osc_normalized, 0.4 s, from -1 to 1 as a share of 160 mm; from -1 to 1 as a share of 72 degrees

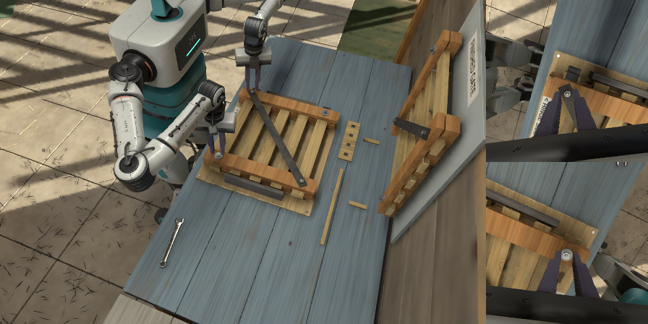R 315 -210 104, 1 0 -100, -96 -27 -1, 23. L 313 134 103, 0 0 -100, 88 47 0, 23. Base. Camera 656 -843 1023, -21 54 -81, 93 37 0

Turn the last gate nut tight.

[-0.074, -0.304, 0.281, 0.000, 0.003, 0.185, 0.64, -0.073, 0.309, 0.279, -0.002, -0.003, 0.189, 0.63, 0.000, 0.000, 0.000]
